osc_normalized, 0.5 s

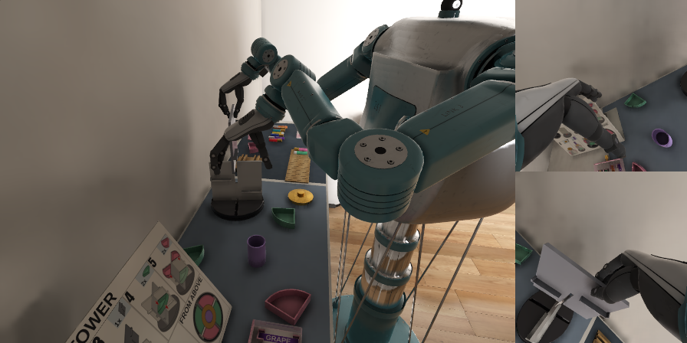R 491 -299 1160, 3 6 -100, 99 -10 2, 2, tips 15 38 124, 24 55 126, 6 55 125. L 469 61 1152, 0 0 -100, -100 0 0, 96, tips 15 12 123, 23 -106 124, 6 -106 125. Base. Camera 478 638 1465, -6 -87 -49, -100 8 -2

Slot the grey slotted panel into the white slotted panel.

[0.002, -0.001, -0.332, 0.000, 0.000, -0.007, 1.00, 0.000, 0.000, 0.000, 0.000, 0.000, 0.000, 0.000, 0.000, 0.000, 0.000, 0.000, 0.000, 0.000, 0.000, 0.000, -1.00, 0.000, 0.000, 0.000, 0.000, 0.000, 0.000, 0.000, 0.000, 0.000, 0.000, 0.000, 0.000]
